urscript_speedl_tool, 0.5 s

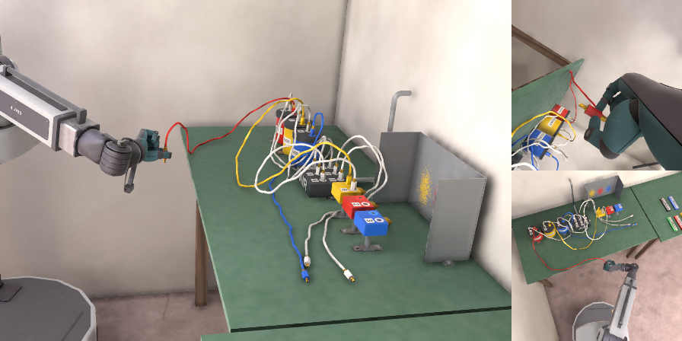R -213 576 1519, 82 17 54, -55 0 84, 0, tips 19 36 104, 20 58 104, 7 33 70, -8 29 64, -17 31 56. Base. Camera 1518, 2 38 93, 100 -5 0

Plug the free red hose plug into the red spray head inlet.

speedl(in_tool([-0.108, 0.001, -0.019, 0.00, 0.00, 0.00]), a=5)
rq_move(255)
set_thumb([0.000, 0.000, 0.000])
set_index([0.000, 0.000, 0.000])
set_middle([0.000, 0.000, 0.000])
set_ring([0.000, 0.000, 0.000])
set_little([0.000, 0.000, 0.000])
set_base([0.000, 0.000, 0.000])
